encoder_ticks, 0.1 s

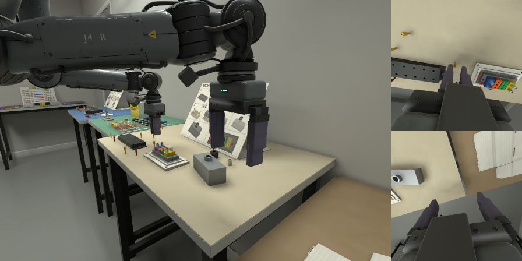R joints -21 -9 24 123 6 -101 -23, 268 -369 155, 0 0 -100, -14 -99 0, 94. L joints -8 1 -10 98 -34 -90 44, 359 147 72, 0 0 -100, 0 -100 0, 20. Torso joints 670. Base. Camera 2 -600 280, 59 77 -25, 79 -61 -2
1809,1951,2320,3449,2114,903,1787,94,1958,2065,1937,3162,1666,1028,2545,20,670,0,0,2048

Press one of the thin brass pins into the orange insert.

1808,1952,2320,3448,2114,903,1787,94,1964,2085,1923,3133,1676,1059,2552,20,670,0,0,2048
